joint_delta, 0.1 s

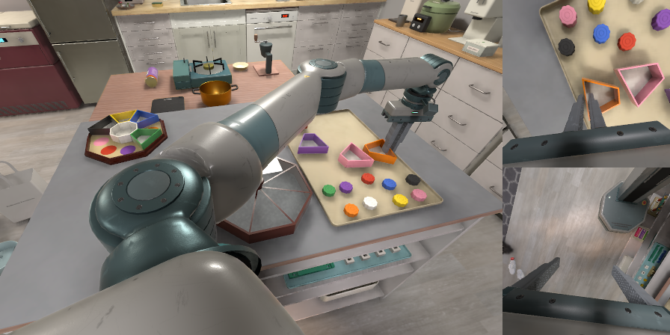R joints -12 124 28 118 -55 85 -141, 438 -395 294, 0 0 -100, 0 100 0, 128. L joints 88 32 -89 46 89 -88 77, 789 390 35, 0 0 -100, -90 45 0, 13. Torso joints 646. Base. Head 62 44. Camera 94 72 537, 33 63 -70, 88 -47 0

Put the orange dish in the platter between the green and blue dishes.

L500500500499500499504496 B500500500
